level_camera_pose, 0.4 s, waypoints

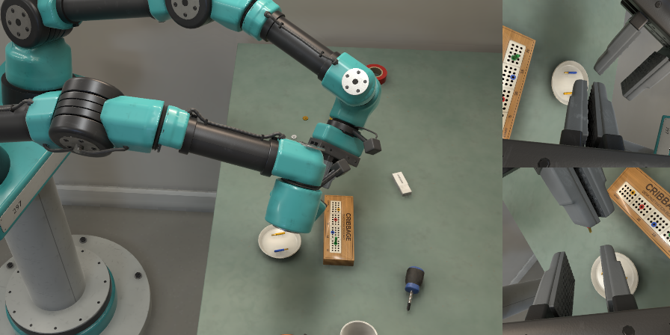R 81 1139 946, 13 70 71, 74 40 -54, 28. L 122 1138 985, -40 60 -69, -84 -55 1, 4. Camera 1297, -1 74 67, 100 1 0
R520785486513570571574540446028 L531785496460560431416445501004

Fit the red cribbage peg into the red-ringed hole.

R515779476509585553573530439050 L536790499483577438407467485000
